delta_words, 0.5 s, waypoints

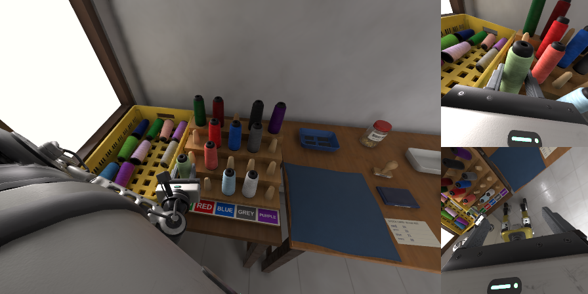R 260 13 175, 0 100 0, 83 0 -56, 110. L -113 453 318, -2 27 96, 100 0 2, 42. Base. Head 34 48. Camera 584, 0 74 67, 100 0 0

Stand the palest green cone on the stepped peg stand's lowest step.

R right 0 L down 39 near 1 tipaway 0 open 13 B500500500 E500500
